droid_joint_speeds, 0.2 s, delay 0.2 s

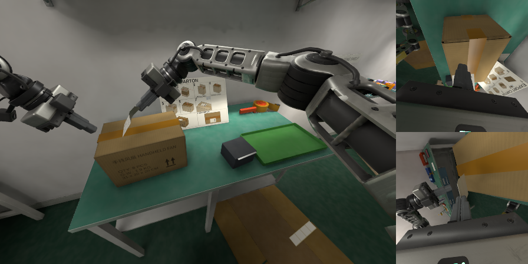R joints 98 10 -94 60 -38 60 27, 518 116 321, -13 78 -62, 13 -60 -79, 0. L joints 122 63 -120 97 -61 66 114, 484 271 274, 20 -39 -90, 98 0 22, 0. Torso joints 424. Base. Head -8 40. Camera 124 -12 527, 76 -11 -64, -14 -99 0

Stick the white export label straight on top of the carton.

[0.01, -0.06, -0.02, -0.07, -0.01, 0.04, 0.01, 1.00, -0.01, 0.00, 0.00, -0.01, 0.01, 0.00, -0.01, 0.99, 0.000, 0.000, 0.000, 0.00, 0.00, 0.00]
